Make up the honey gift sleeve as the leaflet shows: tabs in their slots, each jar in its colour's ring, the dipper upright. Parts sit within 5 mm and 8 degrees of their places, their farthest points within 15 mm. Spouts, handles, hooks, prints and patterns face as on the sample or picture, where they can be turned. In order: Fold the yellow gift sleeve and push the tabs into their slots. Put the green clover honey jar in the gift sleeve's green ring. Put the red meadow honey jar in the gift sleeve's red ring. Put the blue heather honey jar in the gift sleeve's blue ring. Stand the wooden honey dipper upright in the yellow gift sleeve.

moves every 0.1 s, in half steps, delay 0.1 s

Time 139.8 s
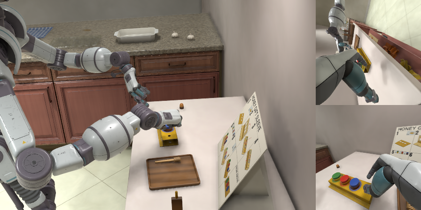C528 R499717613492580560595489528011t522536652i523580654m508554592e388684504 L472722701567574506502491600074t521506653i522378654m509446593e343688777

R511498473492462497500
R510496475492460497500i500501500
R510498475492460497500
R509496476491462495500
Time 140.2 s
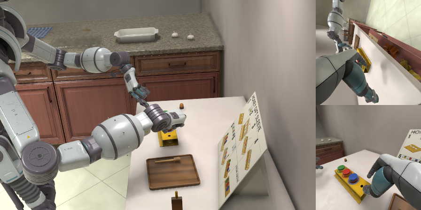C528 R500716607480583551584488553016t521533653i523583655m508554593e394681506 L472722701567574506502491600074t521506653i522378654m509446593e343688777

R509498476491462495500
R506498477491462495500
R507498475491462495500
R509498476491462495500
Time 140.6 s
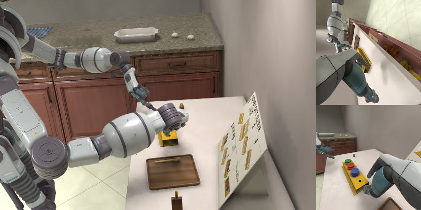C528 R501716602471587540567489573016t521533653i523583655m508554593e402679511 L472722701567574506502491600074t521506653i522378654m509446593e343688777

R509496476491460495500
R507498478491460495500
R506498477491462495500
R507502475491462495500
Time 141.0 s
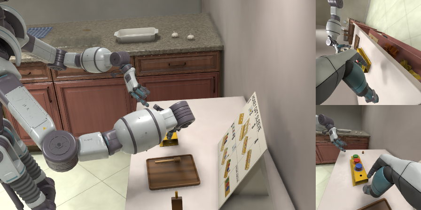C528 R502716596465590526545491589016t521533653i523583655m508554593e410676517 L472722701567574506502491600074t521506653i522378654m509446593e343688777

R508510468491462495500
R508522461491462495500
R509538453490464497500
R512550446491466498500
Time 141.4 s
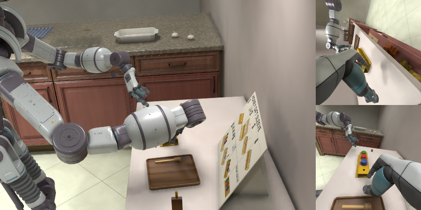C528 R503719589463592512520495598016t521533653i523583655m508554593e417673523 L472722701567574506502491600074t521506653i522378654m509446593e343688777

R512562440492468497500
R510556449492474497500
R505532471
hold
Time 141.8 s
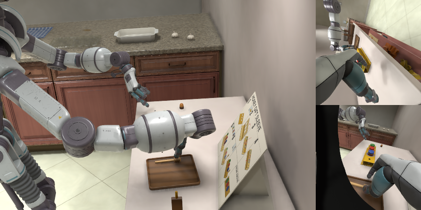C528 R505730578464593501500499600016t521533653i523583655m508554593e422672529 L472722701567574506502491600074t521506653i522378654m509446593e343689777

hold
R498500499498498499500
hold
R501500498500500500500
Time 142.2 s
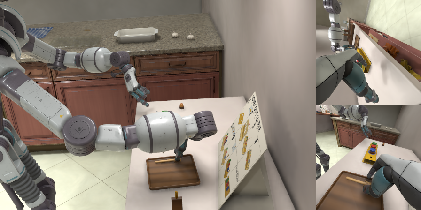C528 R505730577464593500499500600016t521533653i523583655m508554593e422672529 L472722701567574505502491600074t521506653i522378654m509446593e343688777

hold
R502504501
R502510501498500499500
R502512501e503496502
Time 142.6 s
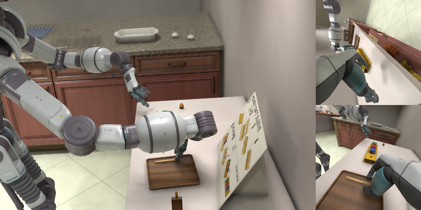C528 R506730577464593500499500600016t521533653i523583655m508554593e422672529 L472722701567574505502491600074t521506653i522378654m509446593e343688777

R503512500e504496501
R503510500500500500500
R498516499
R500512500
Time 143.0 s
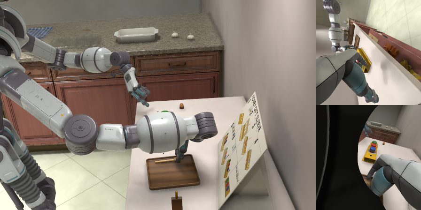C528 R506733577464593499499500600016t521533653i523583655m508554593e423672530 L472723701567574505502491600074t521506653i522378654m509446593e342689777

R500510500
R500512500
R500514500
R500510500
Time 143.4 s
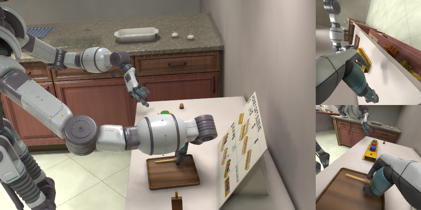C528 R506735577464593499499500600016t521533653i523583655m508554593e423673530 L472722701567574505502491600074t521506653i522378654m509446593e343688777

R500510500
R500500500
Rt499500500
hold
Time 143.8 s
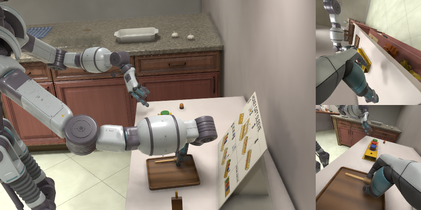C528 R506736577464593499499501600016t522533653i523583655m508554593e423673531 L472722701567574505502491600074t521506653i522378654m509446593e342689777

R500500500
hold
hold
Rt500502500i500497500
Rt500505500i500494500
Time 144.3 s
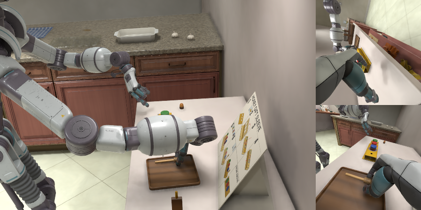C528 R506736577464593499499501600015t521533653i523583655m508554593e423673530 L472722701567574505502491600074t521506653i522378654m509446593e343688777

R500500500
Rt500504500i501494500
Rt500504500i501494500
Rt499500500i500498500
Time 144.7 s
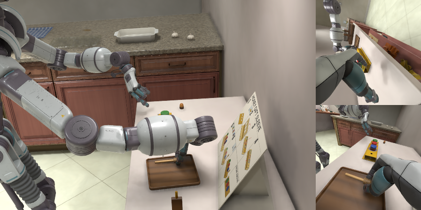C528 R506735577464593499499500600008t522537653i524576656m508554593e423673530 L472722701567574505502491600074t521506653i522378654m509446593e343688777

Rt500509498i501490497m500500498
R500500500t502518494i503482493m500499496
Rt503523492i504478491
Rm500500496
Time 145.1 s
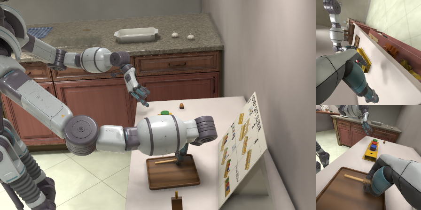C528 R506735577464593499499500600005t521539653i524574655m508554590e423673530 L472722701567574505502491600074t521506653i522378654m509446593e343688777

Rt503523493i504478492m500500496
Rm500500496
Rm500500496
hold
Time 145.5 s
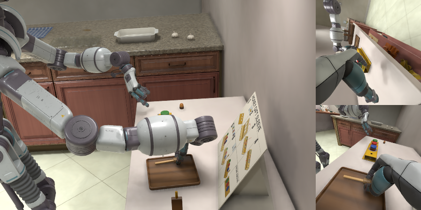C528 R506735577464593499499500600004t521540653i525575655m508554585e423673530 L472722701567574505502491600074t521506653i522378654m509446593e343688777

Rt504522493m500500496
hold
Rm500500497
R500498500m500501498
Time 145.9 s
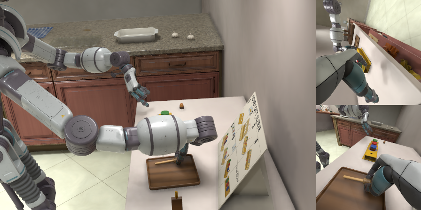C528 R506735577464593499499500600004t521540653i525575655m509554581e423673530 L472722701567574505502491600074t521506653i522378654m509446593e343688777

R500476500
R499446502t505522493m500502498
R498432509499502492500
R493442515498502483500
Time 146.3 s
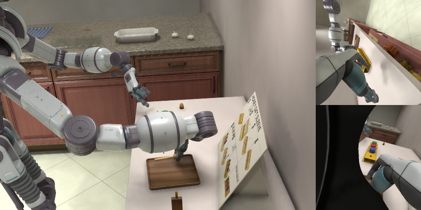C528 R506727578466594499499501600006t521540653i525575655m508556579e422671527 L472722701567574505502491600074t521506653i522378654m509446593e343688777

R489460524498504473500
R486468530496504466500
R484474533497506462500
R484476536497506462500
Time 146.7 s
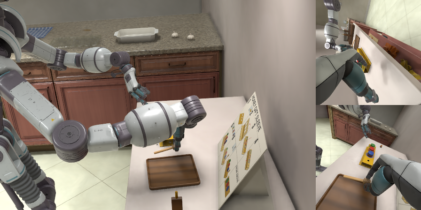C528 R505720583487599496502504600006t521540653i525575655m509556578e414671516 L472722701567574505502491600074t521506653i522378654m509446593e342688777

R485476534498506460500
R485474534498504460500e459492452
R485472534497504462500
R485470534497504462500
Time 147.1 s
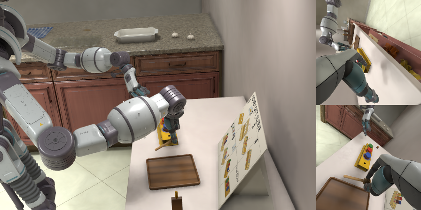C528 R503715590514599493507506600006t521540653i525575655m509556578e405670507 L472722701567574505502491600074t521506653i522378654m509446593e343689777

R485470534498506460500
R485470534498506460500
R485470534495504461500
R487474536495504461500t505522493
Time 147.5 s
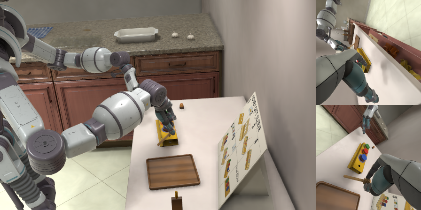C528 R501708597540591490513506599006t521540653i525575655m509556578e399670501 L472722701567574505502491600074t521506653i522378654m509446593e343688777

R487476536495504461500
R486480537498504460500
R486480537498504460500
R486484537495504461500
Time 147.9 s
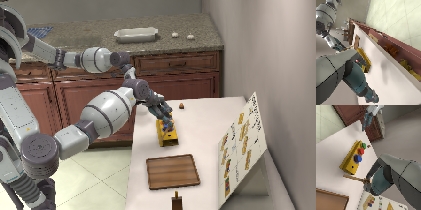C528 R500703604562577486517504598006t522539653i525575655m509556578e394673500 L472722701567574505502491600074t521506653i522378654m509446593e343688777

R487490538495504461500
R489500540495506461500
R488510541497506459500t506522493
R488518541495506461500
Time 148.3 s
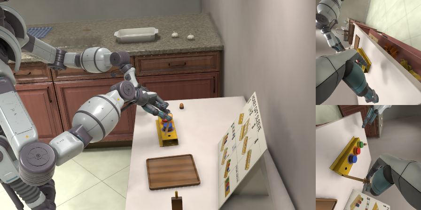C528 R498702612580558481522502598006t522539653i525575655m509556578e388684505 L472722701567574505502491600074t521506653i522378654m509446593e343688777

R489526540496504466500
R490532538496502476500
R493528528497502488500
hold
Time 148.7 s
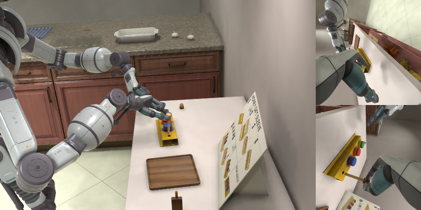C528 R496706619588543479524500597006t524539653i525575655m509556578e381697513 L472722701567574505502491600074t521506653i522378654m509446593e343689777

hold
hold
R500502500
R500502500498500499500
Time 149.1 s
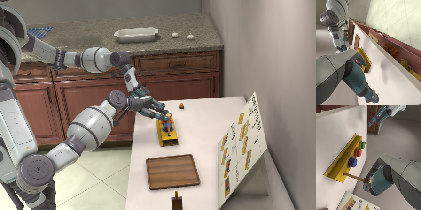C528 R497706619588542478524500597006t524539653i525575655m509556578e381698514 L472722701567574505502491600074t521506653i522378654m509446593e343688777

R500502500497500498500
R498502499495500496500
R497504500
R499506502
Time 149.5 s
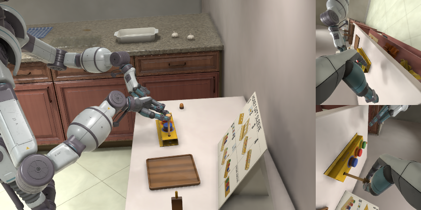C528 R496707619589540477524502597006t524539653i525575655m509556578e381699514 L472722701567574505502491600074t521506653i522378654m509446593e343688777

R500508500
R501510498
R501512498
R500512500
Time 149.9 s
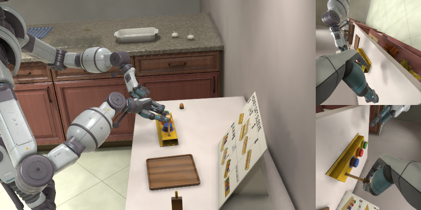C528 R497709619589540477524502597006t524539653i525575655m509556578e380699514 L472722701567574505502491600074t521506653i522378654m509446593e343688777

R499512502
R499512502
R502512501
R503510500
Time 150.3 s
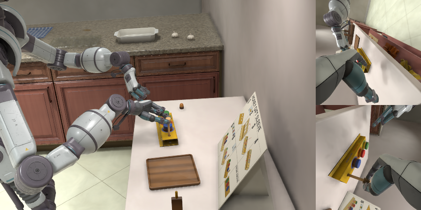C528 R496711619589540477524502597006t524539653i525575655m509556578e379700515 L472722701567574505502491600074t521506653i522378654m509446593e343688777

R501512498t502523493
R501512498
R500514500
R500512500
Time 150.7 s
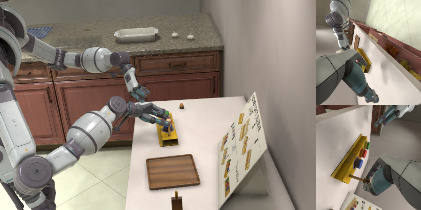C528 R497714619589540477524502597006t523540653i525575655m509556578e378701515 L472722701567574505502491600074t521506653i522378654m509446593e343688777

R500512500
R500512500
R499512502
R499512502
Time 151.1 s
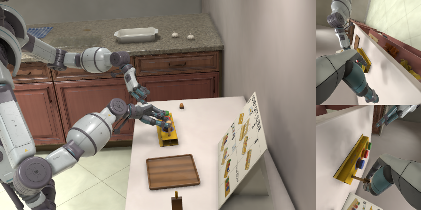C528 R497716619589540477524502597006t523540653i525575655m509556578e377702516 L472722701567574505502491600074t521506653i522378654m509446593e343688777

R500512500
R500500500
hold
hold
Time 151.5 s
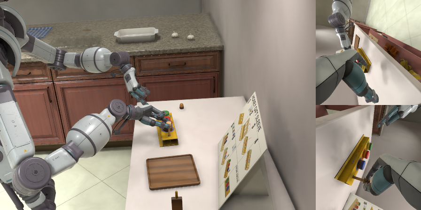C528 R496716619589540477524502597006t523540653i525575655m509556578e377702516 L472722701567574505502491600074t521506653i522378654m509446593e342689777

hold
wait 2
R501500498
R504502498500500503500
R505502497502500504500t504522492
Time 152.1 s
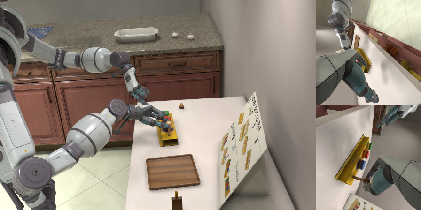C528 R497716619589540477524502597006t523540653i525575655m509556578e377702516 L472722701567574505502491600074t521506653i522378654m509446593e343689777

R505500497502500507500
R505500497502500507500
R505502497503500505500t503517495i502482494
R504502498t501506499i500494499
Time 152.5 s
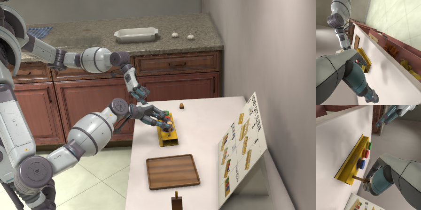C528 R498716619587544478524501597006t523540653i525575655m509556578e379700515 L472722701567574505502491600074t521506653i522378654m509446593e343688777

Rt499500500i500501500
Rt500499500
hold
Rt500499500i500500499
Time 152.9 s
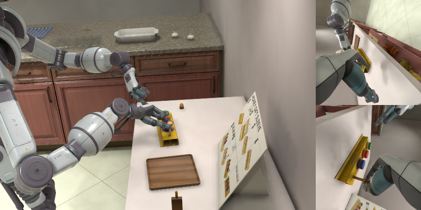C528 R498717619587545478524500597009t523538653i525577655m509556578e379700515 L472722701567574505502491600074t521506653i522378654m509446593e343689777

Rt501497500i500502500
Rt500493500i499508500m500499504
Rt499490500i498511500m500498509
Rt499490500i498511500m500498509
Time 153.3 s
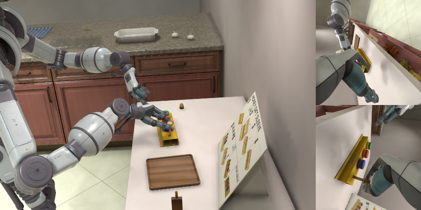C528 R498717619587545478524500597015t523533653i524582655m509555580e379700515 L472722701567574505502491600074t521506653i522378654m509446593e343688777

Rt499494500m500499509
Ri499502500m500500506
hold
Rm500501502
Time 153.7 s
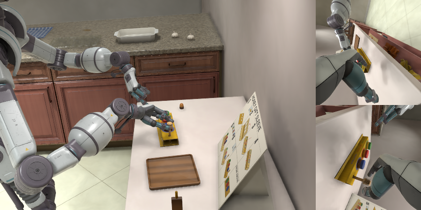C528 R498717619587545478524500597026t522526653i522590655m509554591e379700515 L472722701567574505502491600074t521506653i522378654m509446593e343688777

hold
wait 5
R497498500
R482490504
R465480508t500499500i500501500
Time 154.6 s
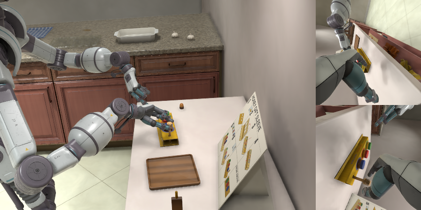C528 R497716619587545478524500597027t522525653i522590655m509554592e379700514 L472722701567574505502491600074t521506653i522378654m509446593e343688777

R446468513t500496500i499505500
R436456516t500492500i499508499
R427446518t500490500i499510499
R428442520t500491500i500509500
